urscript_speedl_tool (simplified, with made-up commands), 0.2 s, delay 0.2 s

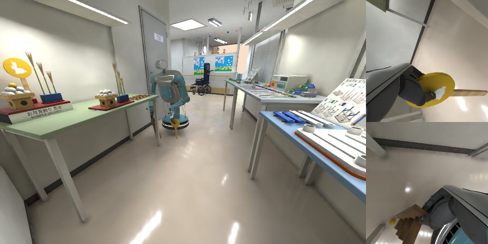R -490 732 1995, 36 64 -68, -28 77 58, 7, tips 13 31 124, 20 52 124, 4 55 124. L -120 670 1676, 49 86 -16, 30 0 95, 3, tips 17 -34 124, 25 -51 125, 4 -54 125. Base. Camera 1036, -1 37 93, 100 1 0

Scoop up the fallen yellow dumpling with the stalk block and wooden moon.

right: speedl(in_tool([-0.036, 0.017, 0.058, 0.05, 0.13, 0.13]), a=5)
right: rq_move(255)
right: set_thumb([0.000, 0.000, 0.000])
right: set_index([0.000, 0.000, 0.000])
right: set_middle([0.000, 0.000, 0.000])
left: speedl(in_tool([0.000, 0.000, 0.000, 0.00, 0.00, 0.00]), a=5)
left: rq_move(255)
left: set_thumb([0.000, 0.000, 0.000])
left: set_index([0.000, 0.000, 0.000])
left: set_middle([0.000, 0.000, 0.000])
set_base([0.000, 0.000, 0.00])
